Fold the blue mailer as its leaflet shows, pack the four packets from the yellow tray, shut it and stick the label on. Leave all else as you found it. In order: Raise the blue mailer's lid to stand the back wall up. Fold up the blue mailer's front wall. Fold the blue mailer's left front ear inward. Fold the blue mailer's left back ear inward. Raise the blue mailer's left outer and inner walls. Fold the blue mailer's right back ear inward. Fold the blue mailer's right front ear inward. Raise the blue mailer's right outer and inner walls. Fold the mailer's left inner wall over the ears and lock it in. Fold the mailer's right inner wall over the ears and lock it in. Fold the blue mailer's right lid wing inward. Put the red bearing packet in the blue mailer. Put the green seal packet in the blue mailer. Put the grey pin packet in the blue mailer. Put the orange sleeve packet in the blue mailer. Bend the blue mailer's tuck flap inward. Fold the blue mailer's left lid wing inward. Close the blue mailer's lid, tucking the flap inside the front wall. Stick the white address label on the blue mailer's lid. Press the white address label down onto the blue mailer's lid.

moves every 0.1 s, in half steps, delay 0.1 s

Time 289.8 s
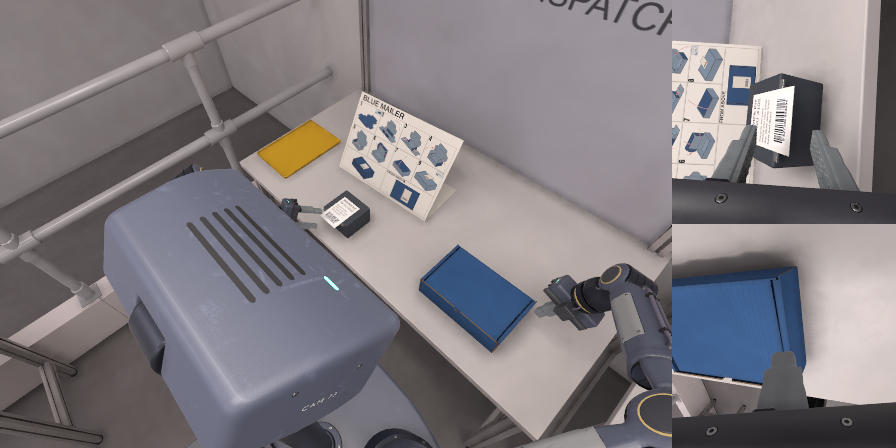C553 R605722338468593518558534426000e594637261 L465734430586546522462587467049e410637380

hold
hold
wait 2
R503500497 L501496496
hold
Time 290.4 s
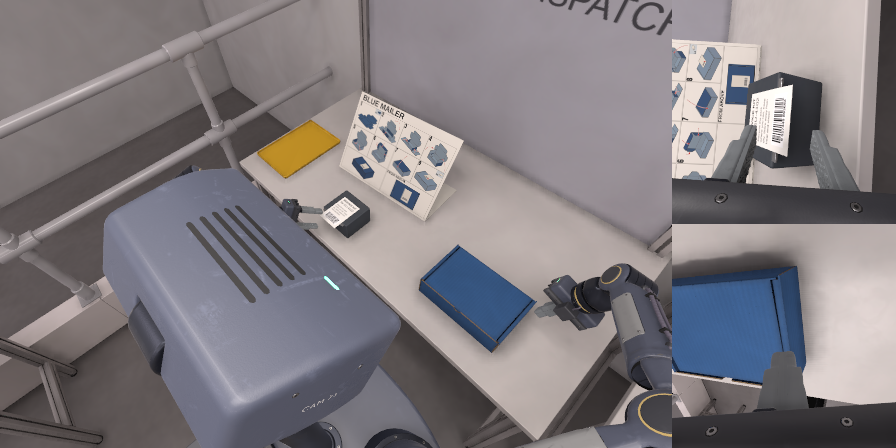C553 R605722338468593518558534426000e594637261 L465734430586546522462587468049e409638380

hold
hold
L501498499
L510500498
L518504501
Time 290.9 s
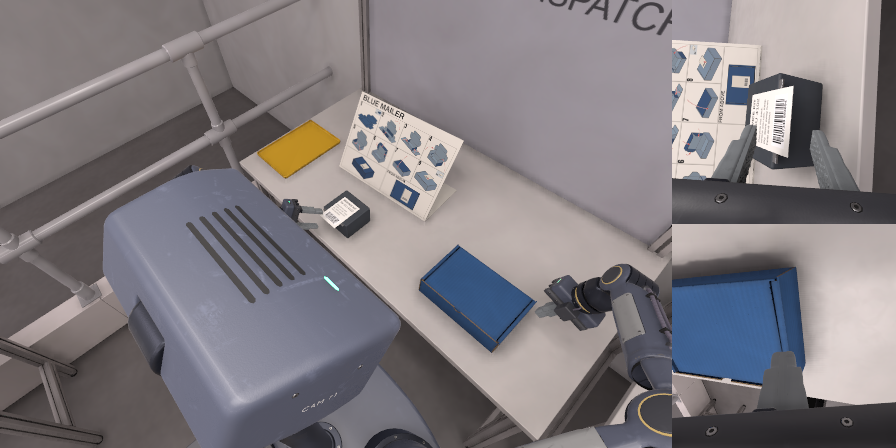C553 R606722338468593518558534426000e594637261 L465734430586546522462587468049e410638380

L525504502
L528504505
L531504505
L527504504
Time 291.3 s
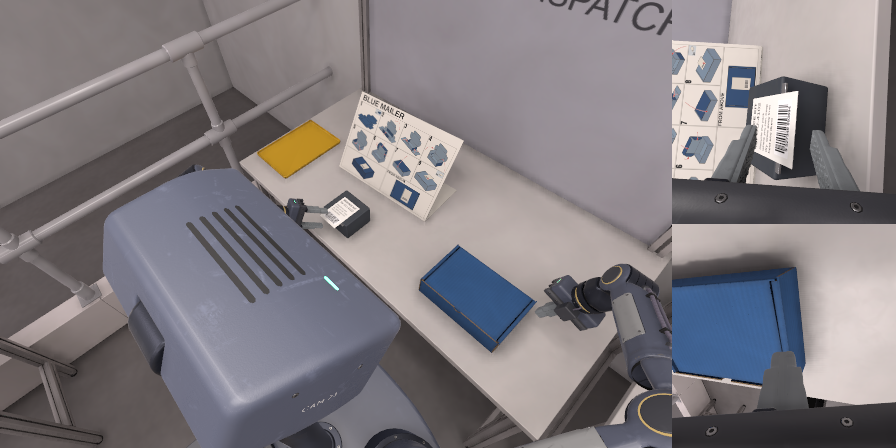C553 R606722338468593518558534426000e594637261 L470735431586546522462587468049e411639382

L517502503
L506498500
hold
L500496497500500500460
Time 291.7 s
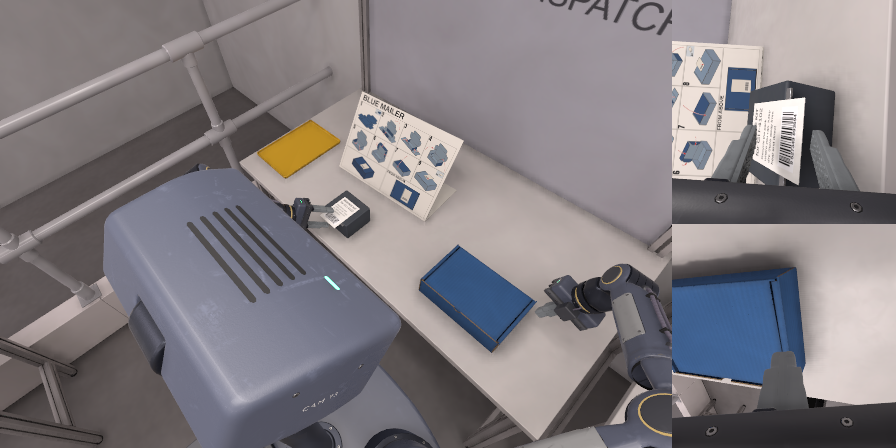C553 R606722338468593518558534426000e594637261 L474735432586546522462587468049e412640383

L500498497500500500460
L500498497500500500460
hold
L500498497501500501460
L500498497501500501471
